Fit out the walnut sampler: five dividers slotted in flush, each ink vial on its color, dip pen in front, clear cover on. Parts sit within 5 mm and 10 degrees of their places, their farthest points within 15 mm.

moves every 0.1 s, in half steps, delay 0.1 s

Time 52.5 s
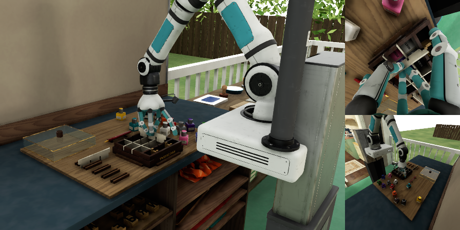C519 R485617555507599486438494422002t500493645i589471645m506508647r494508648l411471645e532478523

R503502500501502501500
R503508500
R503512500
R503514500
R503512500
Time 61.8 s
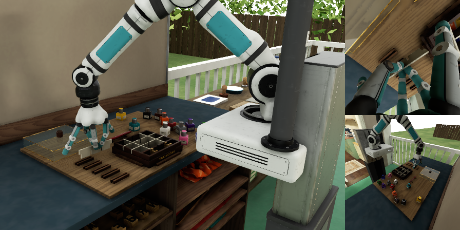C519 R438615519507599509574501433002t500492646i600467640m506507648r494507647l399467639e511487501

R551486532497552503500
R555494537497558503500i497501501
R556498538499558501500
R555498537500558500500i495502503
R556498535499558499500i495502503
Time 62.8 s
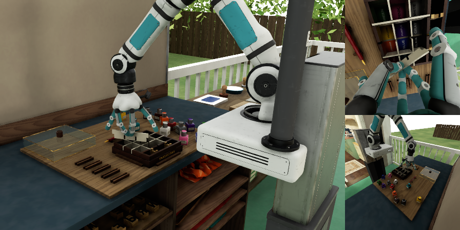C519 R466611538509600497476499403002t500492646i590471645m506507648r494507648l401468641e527477511

R548500532500548497500
R538502525500538497500
R525510515500524497500
R512518508500512497500
R506512503
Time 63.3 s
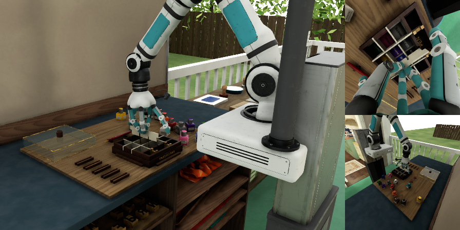C519 R477612545509599493440500420002t500492646i590471645m506507648r494507648l401468641e531475515

R503502500
hold
hold
hold
R501498501497500503500
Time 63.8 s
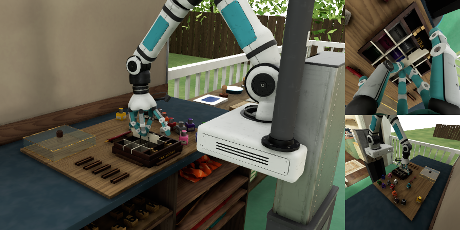C519 R478614545510599493439500421002t500492646i590471645m506507648r494507648l401468641e530476516

R501500501497500506500
R503500503495500507500
R504498502494500505500
R501498501494500505500
R501500501497500506500
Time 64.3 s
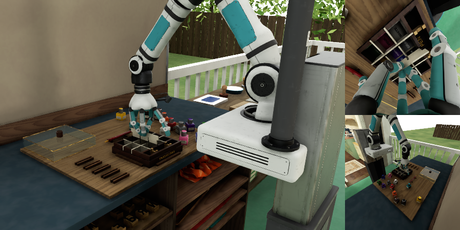C519 R478614546506599489439495421002t500492646i590471645m506507648r494507648l401468641e531476517

R503504500
R503508500499500501500m491490493r508491493l499500499
R503510500
R503510500
hold
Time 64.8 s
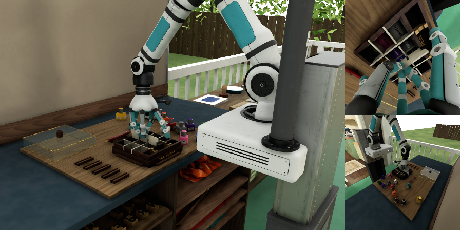C519 R477616546504599487439492421002t500492646i590471645m506507648r494507648l403469642e531477518

hold
hold
R504500502497500503500
R505504506496500504500
R506508503
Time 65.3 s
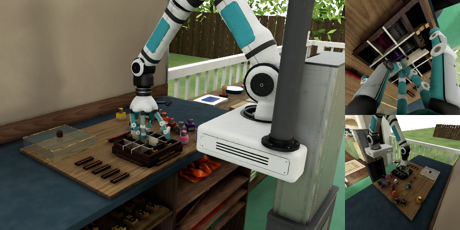C519 R477617546503599486439490421002t500492646i590471645m506507648r494507648l405469643e531477519

R504510502
R503512500
R503512500
R503508500
hold
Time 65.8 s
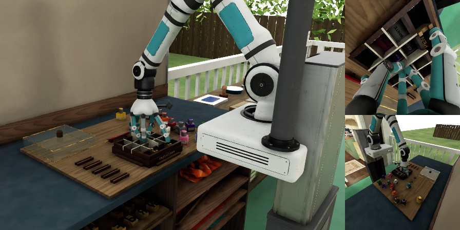C519 R478620546502599485439490422002t500492646i590471645m506507648r494507648l405469643e529478520

hold
hold
R503500500502504496500
R501506501503508492500
R501512501502506493500
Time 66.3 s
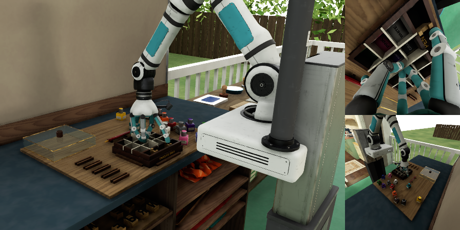C519 R478621546504599486437492423002t500492646i590471645m506507648r494507648l405469643e529479520

R503516500m491490491
R503518500500502500500
R503516500
R503512500500502500500m491491493r507492494
hold
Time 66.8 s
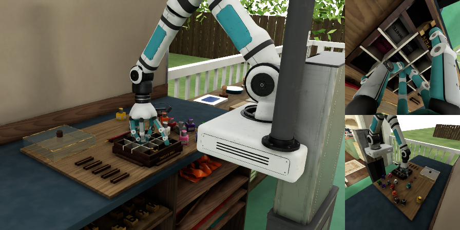C519 R477624546505599487435493424002t500493646i590471645m507507647r495508647l405469643e526481521

Rm492490493r506490493
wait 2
R504510499
R504508499t500507496m493493495r505493495l497499498
Rt500502499m498497499r502497499l499500499
R504506499t500499500m501500500r500501500l499500500
hold
Rm500501499r499501499l498499499
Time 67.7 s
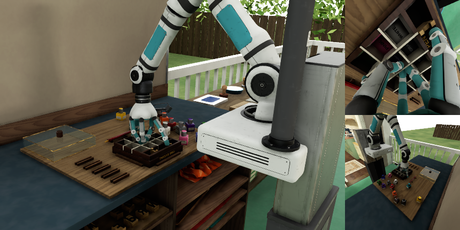C519 R477624547505599486435493425004t500491646i590471645m508508648r495508647l406470644e526481521

Rt500499499m500501499
Rt500497499i504499498m501503499r496504500l497499498
Rt500495500m501504500r495506501
Rm501503500r494506501
R501504499t500499500i502499499r493507502
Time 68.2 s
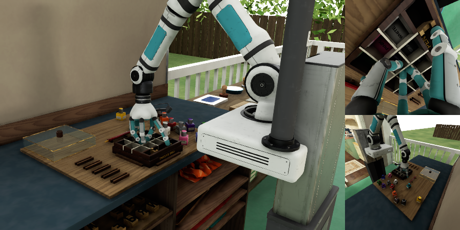C519 R478624546505599486435493425009t500487645i593470644m510511647r496509645l404469643e526481521

Rt500501500m501502500
R501502499r492508504
R501498499r491508505
R501486501r490508505
R503474506t500497500i505498497m502503500r489509505l493498495
R512464522503504500500t500493501i510497493m503504500r489509503l494498496
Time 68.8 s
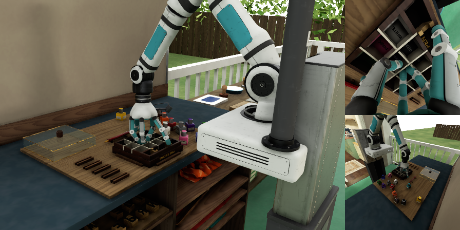C519 R478623546506599486435493425014t500487646i594469643m510513647r492514646l404469643e527480521

R523462544503508500500t500489501i514495490m504507500r489510501l489496492
R535472568506510500500i513496490m503505500r494506500l492497494
R540486586507512502500i509497492r502499498l489496491
R543492593507516502500r505496498
R545492594507516502500i503499497r505496499l494498494
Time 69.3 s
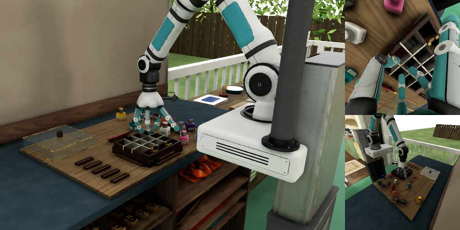C519 R484616561504599490429495430036t500477647i610464632m514519647r480524648l394465635e534477524

R545492592508514500500i502499498r503497499
R545492592508514500500l496499496
R543492593507516502500i504499496l498499498
R542490591507516502500
R541492584507512502500l497499498
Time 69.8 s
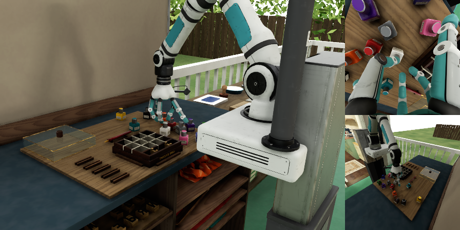C519 R496614587501600495419498441032t500476647i609464633m514519647r485519647l391464632e540479533

R536494573507510502500i502499498l496499496
R524500548506508500500l497499497
R514506525503506500500
R505504509i504499496
R501500501
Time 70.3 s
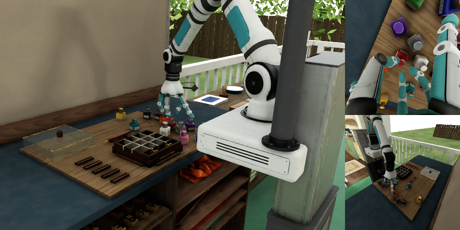C519 R503614604500600500414500449032t500476647i609465633m514519647r485519647l388463629e543482540

R501498499
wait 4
R500498497
hold
hold
hold
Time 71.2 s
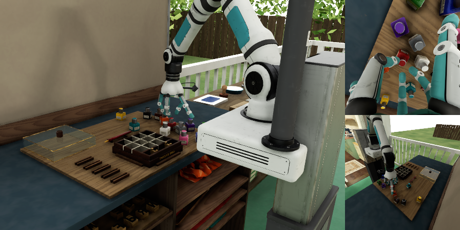C519 R503614604500600500414500449032t500476647i609465633m514519647r485519647l387463629e543482540

R501506499
R501516499
R500522500
R500524500
R501522499
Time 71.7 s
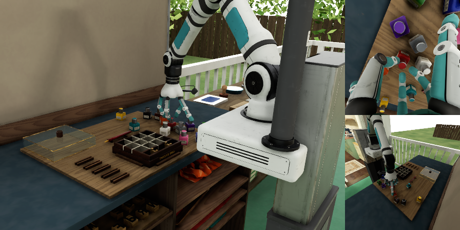C519 R503618605500600500414500449032t500476647i609465633m514519647r485519647l387463629e542484542

R503518497
hold
R501500499
Rt500502500m498498500r501499500
Rt500505500m496496500r503496500
Rt500505500m496495500
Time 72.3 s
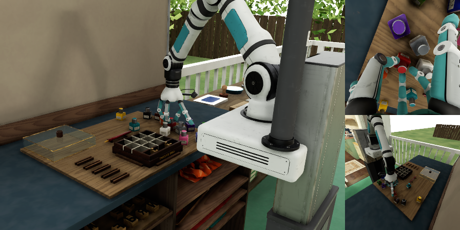C519 R503621604500600500414500449032t500476647i609465633m514519647r486519647l387463629e541486543

Rt500505500m496495499r503496500
Rt500505500m496495499r503496500
Rt500505500m497495500r503496500
Rt500500499m500499500r503496500
Rt500503498i503499497m498497498r502498498
